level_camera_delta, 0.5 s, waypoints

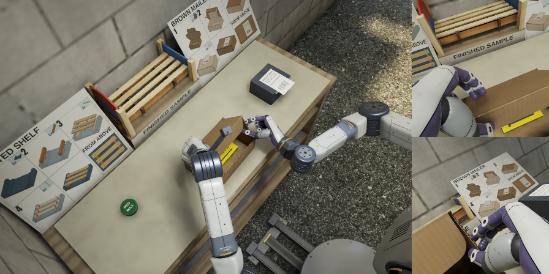R 81 942 594, -93 29 22, 14 -27 95, 3, tips 16 33 124, 25 55 126, 6 48 122, -10 43 56, -22 42 51. L -48 894 477, 32 90 29, 75 -5 -66, 42, tips 15 -19 125, 23 -76 125, 6 -76 126, -10 -40 66, -21 -39 59. Camera 1077, -5 86 51, 100 6 0

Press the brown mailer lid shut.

R542496495502499498533t499483500i499515499m500519502r500499503l501498505 L499511501482499477488t500493499i500499500r500500500l500500500
